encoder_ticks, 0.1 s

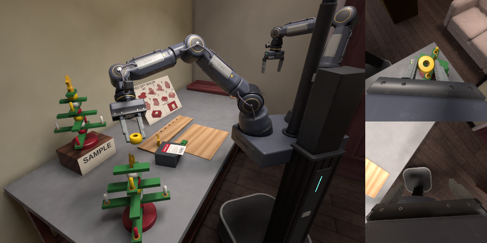R joints -10 12 9 97 -21 79 24, 407 -179 377, 0 0 -100, 0 -100 0, 110. L joints 64 32 -50 60 -15 76 -87, -95 722 330, -68 -11 -73, -15 99 0, 38. Torso joints 576. Base. Camera -653 719 656, 86 -24 -45, -28 -96 -1
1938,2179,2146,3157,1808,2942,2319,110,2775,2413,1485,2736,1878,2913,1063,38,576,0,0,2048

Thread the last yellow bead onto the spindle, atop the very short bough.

1938,2179,2146,3157,1807,2942,2320,110,2782,2413,1487,2732,1878,2907,1056,29,576,0,0,2048
